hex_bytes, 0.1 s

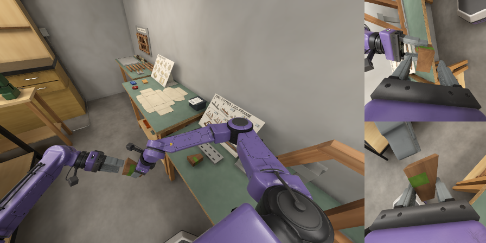R -219 566 282, -56 83 3, 9 3 100, 50. L -293 526 277, 82 56 9, -57 82 3, 67. Base. Head -28 42. Camera 758, 0 67 74, 100 0 0

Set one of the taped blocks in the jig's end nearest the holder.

80080080080080080093E7FC80185A8008008004AD800800800800800
